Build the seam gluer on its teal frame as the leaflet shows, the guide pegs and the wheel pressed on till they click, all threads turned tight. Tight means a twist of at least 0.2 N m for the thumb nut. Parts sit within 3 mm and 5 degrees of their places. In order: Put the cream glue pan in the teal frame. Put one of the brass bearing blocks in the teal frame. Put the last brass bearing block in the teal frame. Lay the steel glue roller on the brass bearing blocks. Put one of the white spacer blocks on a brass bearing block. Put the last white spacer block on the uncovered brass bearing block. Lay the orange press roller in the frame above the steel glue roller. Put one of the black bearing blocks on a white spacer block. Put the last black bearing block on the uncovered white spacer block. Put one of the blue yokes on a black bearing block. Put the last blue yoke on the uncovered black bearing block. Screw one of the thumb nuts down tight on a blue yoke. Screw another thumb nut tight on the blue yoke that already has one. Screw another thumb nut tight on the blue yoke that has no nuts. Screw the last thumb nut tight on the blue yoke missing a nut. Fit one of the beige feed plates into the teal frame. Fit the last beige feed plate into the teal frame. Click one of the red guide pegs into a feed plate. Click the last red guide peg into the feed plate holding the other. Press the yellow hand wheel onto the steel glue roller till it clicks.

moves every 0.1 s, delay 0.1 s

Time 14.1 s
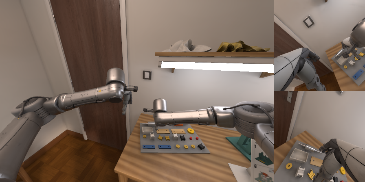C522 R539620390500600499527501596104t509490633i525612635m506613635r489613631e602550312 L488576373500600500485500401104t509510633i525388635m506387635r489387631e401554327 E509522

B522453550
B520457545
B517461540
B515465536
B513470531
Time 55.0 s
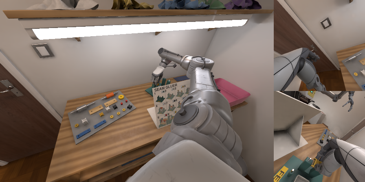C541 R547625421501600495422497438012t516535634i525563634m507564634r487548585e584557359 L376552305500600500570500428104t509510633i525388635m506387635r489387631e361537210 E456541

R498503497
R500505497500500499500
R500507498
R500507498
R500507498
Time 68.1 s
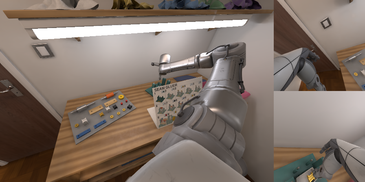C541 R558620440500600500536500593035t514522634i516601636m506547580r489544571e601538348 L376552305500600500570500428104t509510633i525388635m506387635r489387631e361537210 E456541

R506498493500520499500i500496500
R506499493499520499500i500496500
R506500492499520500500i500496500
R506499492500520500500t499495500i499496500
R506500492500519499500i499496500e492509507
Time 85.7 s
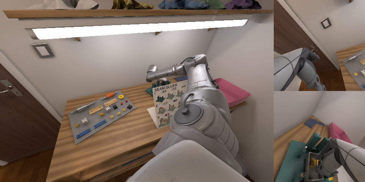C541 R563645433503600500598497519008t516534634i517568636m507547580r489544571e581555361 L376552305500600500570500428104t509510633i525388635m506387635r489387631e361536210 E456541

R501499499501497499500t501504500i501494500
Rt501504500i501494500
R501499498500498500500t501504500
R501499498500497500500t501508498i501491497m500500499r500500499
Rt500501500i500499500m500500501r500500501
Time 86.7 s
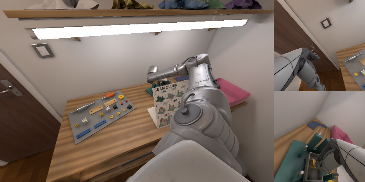C541 R563646433504600501596495527000t517542634i518558635m507547580r489543571e583554360 L376552305500600500570500428104t509510633i525388635m506387635r489387631e361536210 E456541

R501499499500497500500r500500501
R501499499500497500500
hold
R500499498501498500500
R500499499501497500500
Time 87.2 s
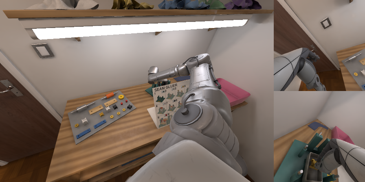C541 R564646433505600501595495531000t517541634i517561635m507547580r489543572e584554360 L376552305500600500570500428104t509510633i525388635m506387635r489387631e361536210 E456541

R501499499500497499500
R501499499500498499500
R500499498500498500500
R501499498500498500500
R501498498501498500500
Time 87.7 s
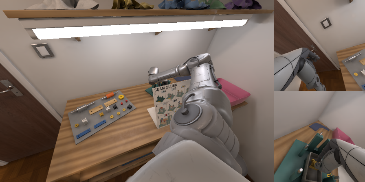C541 R564646433505600501593494535000t517541634i517561635m507547580r489543572e585554359 L376552305500600500570500428104t509510633i525388635m506387635r489387631e361536210 E456541

R501499499501497500500
hold
R500499499500498500500
R500499498500498500500
R501499498500497500500
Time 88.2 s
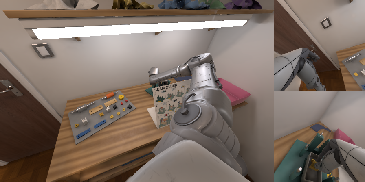C541 R564646433505600502592494539000t517541634i517561635m507547580r489543572e586553359 L376552305500600500570500428104t509510633i525388635m506387635r489387631e361536210 E456541

R501499498500497500500
hold
R501499499501498500500
R501499499501497500500
hold
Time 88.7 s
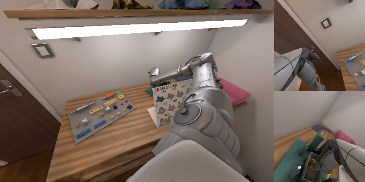C541 R565647433505600503590494543000t517541634i517561635m507547580r489543572e587553358 L376552305500600500570500428104t509510633i525388635m506387635r489387631e361536210 E456541

R500498499500498499500
R500499499500497499500
hold
R501499498500498500500
R501499498501498500500
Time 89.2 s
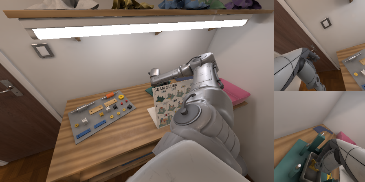C541 R565647433506600503588493547000t517541634i517561635m507547580r489543572e587552358 L376552305500600500570500428104t509510633i525388635m506387635r489387631e361536210 E456541

R501499498501497500500
R501499499
R501499499500498500500
hold
hold
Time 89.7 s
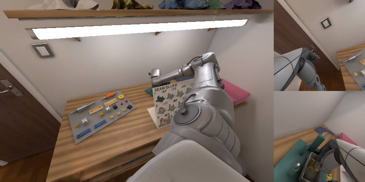C541 R565647433506600504586493550000t517541634i517561635m507547580r489543572e588552358 L376552305500600500570500428104t509510633i525388635m506387635r489387631e361536210 E456541

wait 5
R500501498
R500504498
R500506499
R500506499
R500503499
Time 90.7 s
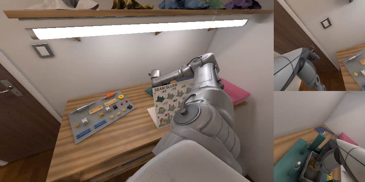C541 R565649433506600504586493550000t517541634i517561635m507547580r489543572e588554358 L376552305500600500570500428104t509510633i525388635m506387635r489387631e361536210 E456541

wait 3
Rt500499501
R500499499
hold
hold
R500500499
R500501499
hold
hold
R499501500
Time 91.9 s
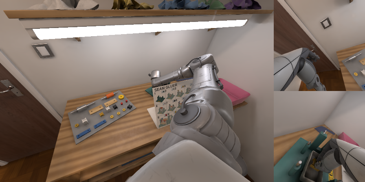C541 R565650433506600504586493550000t517541635i517561635m507547580r489543572e588554358 L376552305500600500570500428104t509510633i525388635m506387635r489387631e361536210 E456541

R497501502t500499500
R495501502
R495501502500501500500
R497500500500502500500
R498500499500502500500
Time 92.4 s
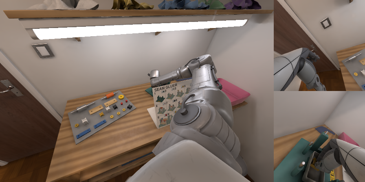C541 R564650435506600504587493549000t517542634i517561635m507547580r489543572e586555359 L376552305500600500570500428104t509510633i525388635m506387635r489387631e361536210 E456541

R499500499500502500500t499497501e494501503
R499500499500502500500
R500500498500503500500t499496501
R499500498500503500500
hold
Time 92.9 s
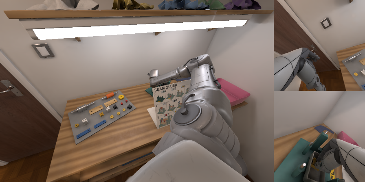C541 R564650434506600503589493545000t517542634i517561635m507547580r489543572e585555359 L376552305500600500570500428104t509510633i525388635m506387635r489387631e361537210 E456541

R499500498500502500500t499496501
R499500498500503500500i500500501
R499500498500503499500t499495501
R500500499500502499500
R500501499500502500500
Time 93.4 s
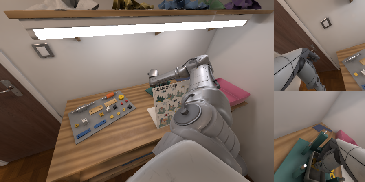C541 R564650434507600503591493542000t517541634i517560636m507547580r489543572e584556360 L376552305500600500570500428104t509510633i525388635m506387635r489387631e361536210 E456541

R499501498500503500500
R499501498500503500500
R499501498500502500500
R499501498500502500500i500500499
R499501498500502500500
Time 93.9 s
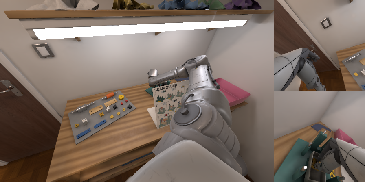C541 R564650434506600503592493538000t517540634i517560636m507547580r489543572e583557360 L376552305500600500570500428104t509510633i525388635m506387635r489387631e361537210 E456541

R499501498500503500500
R499501498500503500500
hold
R500501499500502500500t499500500
R500501499500503500500t501508498i501493498m500500498r500501498
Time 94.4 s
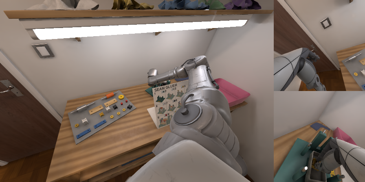C541 R563650434506600502594493534000t517540634i518560635m507547580r489543572e582557361 L376552305500600500570500428104t509510633i525388635m506387635r489387631e361537210 E456541

R499501498500503499500t501515495i502487495m500500496r500500497
R500500498500503499500t502518494i503485494r500500497
Rt500510496i501492497m500500497r500500497
R500499499500502500500t500503499i500498500m500500497r500500497
R500499498500503500500t499495501i498504501m500500504r500500503
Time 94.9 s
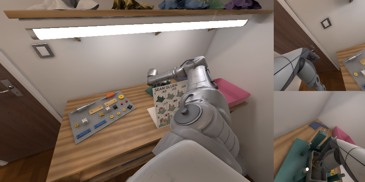C541 R563650434507600502595493530000t518545633i518557634m507547575r489544567e581558361 L376552305500600500570500428104t509510633i525388635m506387635r489387631e361536210 E456541

Ri499504501
R499500498500502500500m500500505r500500504
R499500499500502500500
R499500499500503500500t499496501
Rt499495502i500502501
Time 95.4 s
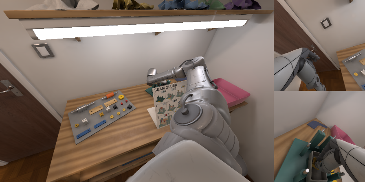C541 R563650434507600502596493526000t517543633i518560635m507547580r489543571e580558361 L376552305500600500570500428104t509510633i525388635m506387635r489387631e361536210 E456541

R499500499501502500500
R500500499501503500500t499494502
R499500498500503500500
R499500498499502500500t499494501
R499500499500502500500i499501500
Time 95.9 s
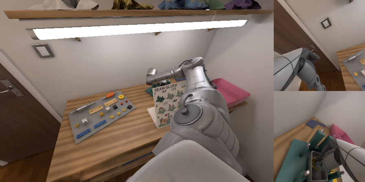C541 R563650434507600502598493521000t517542634i518561636m507547580r489543571e579559362 L376552305500600500570500428104t509510633i525388635m506387635r489387631e361536210 E456541

R500501499500502500500t499494501i499500500
R499501498500502500500
R499501498500503500500
hold
R499501498500502500500
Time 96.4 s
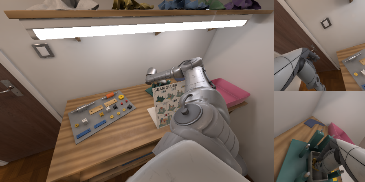C541 R563650434506600502598493517000t517540634i517561636m507547580r489543571e578560362 L376552305500600500570500428104t509510633i525388635m506387635r489387631e361536210 E456541

R499501498500502499500
R499501498500503499500
R500501498500503500500
R500501498500502500500
R500501498500502500500
